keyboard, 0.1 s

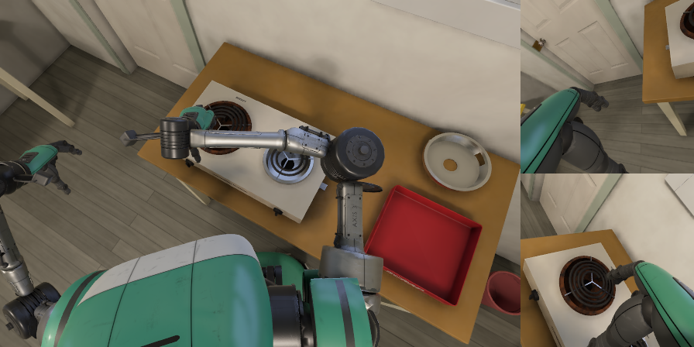R -196 617 330, 0 100 0, -3 0 100, 96, tips 15 -12 123, 23 106 124, 6 106 125, -10 40 67, -22 39 60. L -555 658 262, 0 100 0, 3 0 -100, 96, tips 15 11 123, 23 -102 125, 6 -105 125, -9 -40 67, -21 -39 60. Base. Camera 888, -5 94 34, 100 6 0

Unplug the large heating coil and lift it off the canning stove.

R> d10 w7 L> d14 f4 w6 e2 x19 thumb 0 -4 0 index 0 4 0 middle 0 3 0
